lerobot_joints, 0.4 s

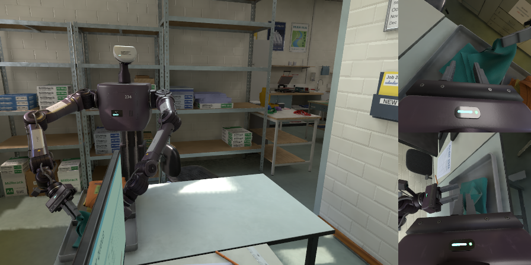R joints 71 36 -104 67 -8 19 -47, 675 -81 103, 46 71 -54, 14 -65 -75, 6. L joints 78 13 -127 43 -3 28 -75, 702 22 64, 33 -64 -69, -77 -60 20, 42. Torso joints 740. Base. Camera 1583 332 662, -97 7 -24, 7 100 2
{"right_j1.pos": 70.8, "right_j2.pos": 36.0, "right_j3.pos": -103.6, "right_j4.pos": 66.8, "right_j5.pos": -7.5, "right_j6.pos": 18.7, "right_j7.pos": -46.8, "right_grip.pos": 6, "left_j1.pos": 77.9, "left_j2.pos": 12.7, "left_j3.pos": -127.0, "left_j4.pos": 43.5, "left_j5.pos": -2.8, "left_j6.pos": 28.2, "left_j7.pos": -75.5, "left_grip.pos": 39, "t1.pos": 740.0, "forward.pos": 0.0, "left.pos": 0.0, "turn_left.pos": 0.0}

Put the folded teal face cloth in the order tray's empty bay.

{"right_j1.pos": 70.7, "right_j2.pos": 36.2, "right_j3.pos": -103.6, "right_j4.pos": 66.7, "right_j5.pos": -7.5, "right_j6.pos": 18.8, "right_j7.pos": -46.8, "right_grip.pos": 5, "left_j1.pos": 77.4, "left_j2.pos": 10.5, "left_j3.pos": -128.7, "left_j4.pos": 40.7, "left_j5.pos": -1.7, "left_j6.pos": 29.1, "left_j7.pos": -78.3, "left_grip.pos": 39, "t1.pos": 740.0, "forward.pos": 0.0, "left.pos": 0.0, "turn_left.pos": 0.0}
